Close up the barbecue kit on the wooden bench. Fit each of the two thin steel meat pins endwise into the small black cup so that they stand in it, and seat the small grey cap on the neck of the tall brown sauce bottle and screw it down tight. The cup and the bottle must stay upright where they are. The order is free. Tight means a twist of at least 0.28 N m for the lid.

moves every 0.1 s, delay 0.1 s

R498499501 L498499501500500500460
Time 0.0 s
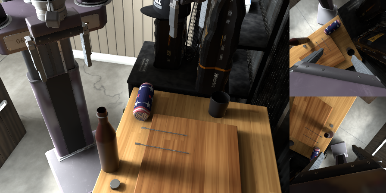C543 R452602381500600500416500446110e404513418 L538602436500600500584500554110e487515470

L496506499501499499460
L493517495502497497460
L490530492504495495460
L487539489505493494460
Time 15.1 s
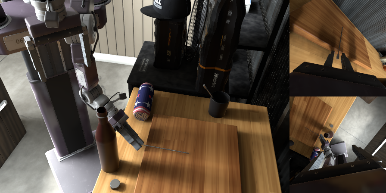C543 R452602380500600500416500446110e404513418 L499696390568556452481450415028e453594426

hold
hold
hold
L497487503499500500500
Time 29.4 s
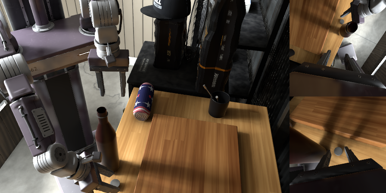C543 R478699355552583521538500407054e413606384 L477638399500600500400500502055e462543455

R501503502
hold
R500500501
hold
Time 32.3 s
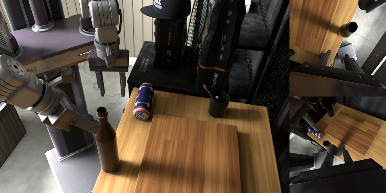C543 R469628361545583532558499419032e404563393 L477638399500600500400500502055e462543455

R505494525
R505502519
R504505514
R503505511
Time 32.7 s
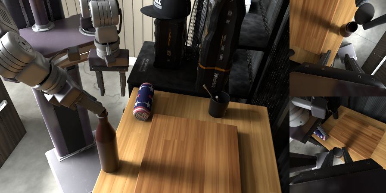C543 R471624371545583534560500420032e404556399 L477638400500600500400500502055e462543455

R502504509
R501503507
R500502505
R500502503
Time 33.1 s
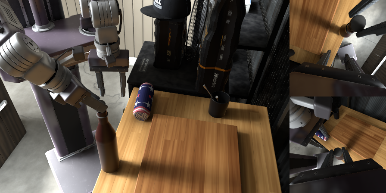C543 R472626374545583534560500420032e404554401 L477638399500600500400500502055e462543455

R500502503
hold
R500500502
hold
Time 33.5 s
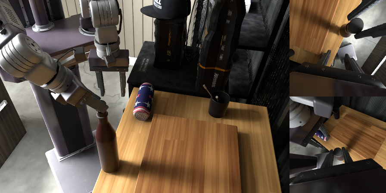C543 R473627375545583534560500420032e405554401 L477638399500600500400500502055e462543455

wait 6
R500501500
R500503500
R500504500
R500504501
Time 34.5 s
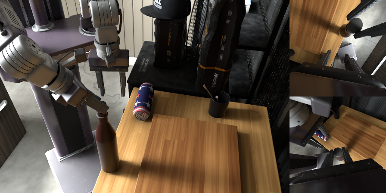C543 R473628375545583534561500420032e405555401 L477638399500600500400500502055e462543455

R499504501
R499504501
hold
hold
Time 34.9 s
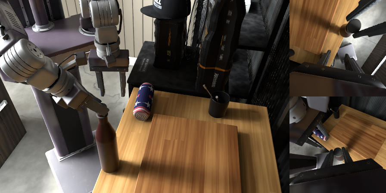C543 R473630375545583534560500420032e405555401 L477638399500600500400500502055e462543455

hold
R499501501
R499502501
R499503501
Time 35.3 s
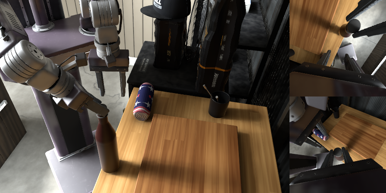C543 R473630375545583534560500420032e405555401 L477638399500600500400500502055e462543455

R500503501500500500540
R500501501499500500540
R499500501499500500540
R499499501500500500534
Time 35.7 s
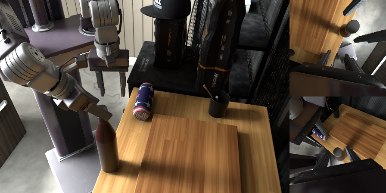C543 R473631375545583534561500420072e405556400 L477638399500600500400500502055e462543455

hold
hold
hold
hold
R500508502502500497500 L499490498
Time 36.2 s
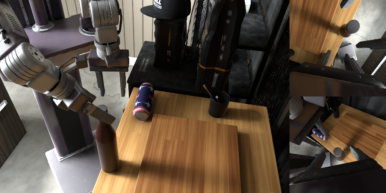C543 R473631375545583534561500420096e405556400 L477638399500600500400500502055e462543455

R501518503504499494500 L497479493
R502527503507498491500 L495472483500501500500
R503534504509498489500 L493471474500502500500
R503538503509498488500 L491481464500504500500
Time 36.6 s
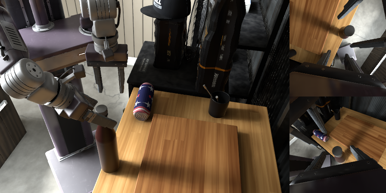C543 R473638376550577540562500422096e406560396 L477631396500600500400500503055e461543455

R503539503509498488500 L490493459500506500500
R502537503510498488500 L491504463500506500500
R502534504509498488500 L493511471500504500500
R502526504506499491500 L496515483499502500500
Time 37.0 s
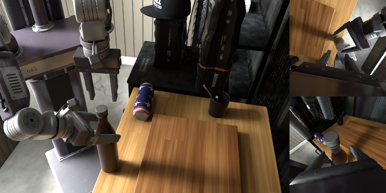C543 R475655377560561552565501424096e407577386 L473627380500600500400500510055e461554442

R501517504504499494500 L498515494
R500508503502500497500 L499509501
R500503502501500499500
L500500502
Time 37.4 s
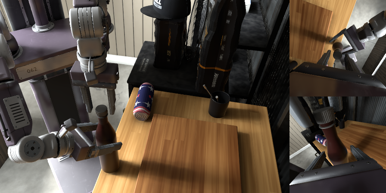C543 R475664378565550557566500425096e407589382 L472633375500600500401500512055e461559438

hold
R500499501
R500499501500500500460
R500499502500500500460
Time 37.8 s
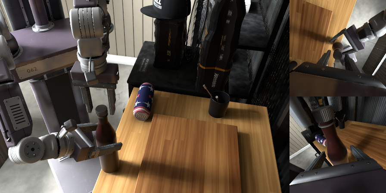C543 R475664377565550557566500425096e407590382 L472633375500600500401500512055e461559438

R500499502500500500460
R500499502499500500460
R500499501499500500490
R500499501500500500490
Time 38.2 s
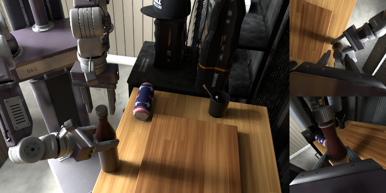C543 R476664378565550557566500425063e407590382 L472633375500600500401500512055e461559438

R500499501500500500490
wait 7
L500499502
hold
hold
L501499501
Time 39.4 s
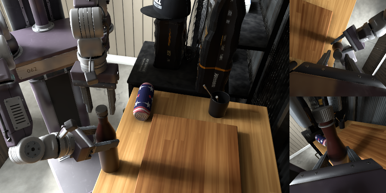C543 R476664378565550557566500425064e407590382 L472633375500600500401500512055e461559438

L502499500500500500460
L501500500500500500460
L500500501500500500460
R499499501 L501499501500500500467
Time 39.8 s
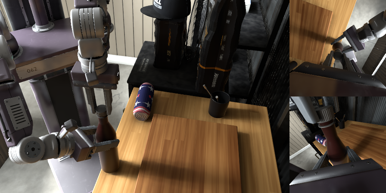C543 R476664378565550557566500425064e407590382 L472633374500600500401500512033e461559438

L501500501500502500500
L500500501500508500500
L500501502500517500500
L500501501499533499500
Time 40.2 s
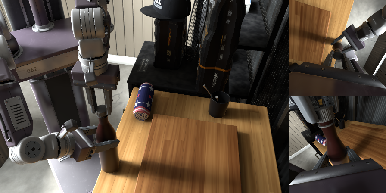C543 R476664377565550557566500425064e407590382 L472633374500600500402500520033e461560437

L501501501500548500500
L501501501500555500500
L501501501500556500500
L500501502500556499500
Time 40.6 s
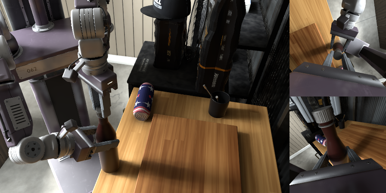C543 R476664377565550557566500425064e407590382 L472633374500600500437500578033e461560437

L500500501500557499500
L501500501500557500500
L501500501500556500500
L501500501500556500500
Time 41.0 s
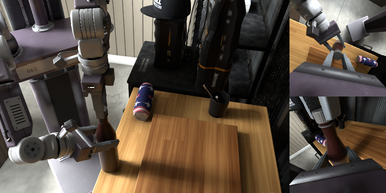C543 R476664377565550557566500425064e407590382 L472633374500600500514500599033e461560437

L500500501499556499500
L501500501499556499500
L501500501500557499500
L501499501500557499500
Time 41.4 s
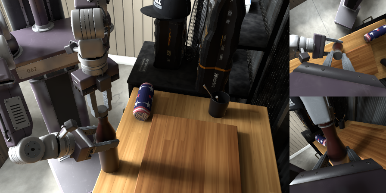C543 R476664377565550557566500425064e407590382 L472633374500600500582500557033e461559437

L501499501500556500500
L501499501499556500500
L500499501499556499500
L500499501499556499500
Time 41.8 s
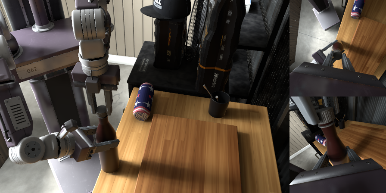C543 R476664377565550557566501425064e407590382 L472633374499600500597501478033e462560437

L500499501499556499500
L501499501500556499500
L501499501500556500500
L500498501499556500500
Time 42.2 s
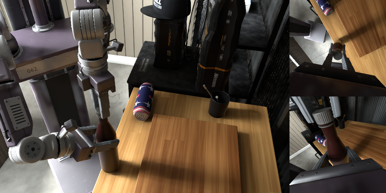C543 R476664377565550557566500425064e407590382 L472633374500600500549500413033e461560437

L500498501499553499500
L500498501499543499500
L500498501499530500500
L500498501500517500500
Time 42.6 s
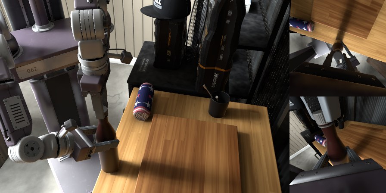C543 R476664377566550556565500424064e407589382 L472633374500600500484500401033e461560437

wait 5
L499497502
hold
hold
R499499503500498500532 L499497503500502500523
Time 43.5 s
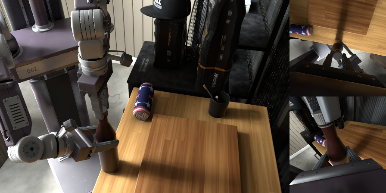C543 R476664377566550556565500424064e407589382 L472633374500600500476500403033e461560437

hold
hold
hold
R500499502
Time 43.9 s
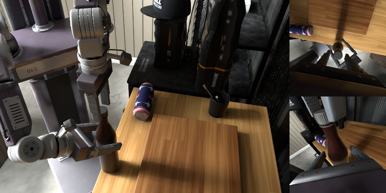C543 R475664377566550557565500424096e407589382 L472633374500600500475500403056e461559437

L500500501
R495498496 L500493502
R485496488 L499481505
R474494480 L498471513
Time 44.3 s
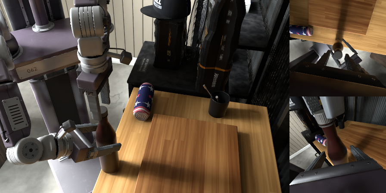C543 R474663376565550557566500425096e406590382 L472631375500600500475500403056e461559437

R465492473 L495466525
R465492473 L494468530
R472493478 L495475527
R483496487 L498486518
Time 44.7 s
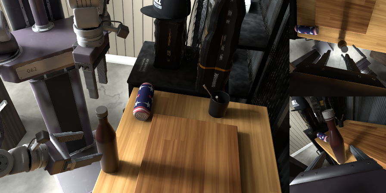C543 R460661364565550557566500425096e398593377 L470618384500600499475500403056e460550446

R494498495 L500495509
L501499503
hold
hold
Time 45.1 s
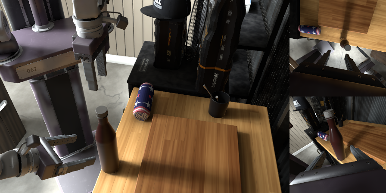C543 R458660362565550557566500425096e395596376 L470615387500600500475500403056e459546450

R499499502
hold
L500500502
hold
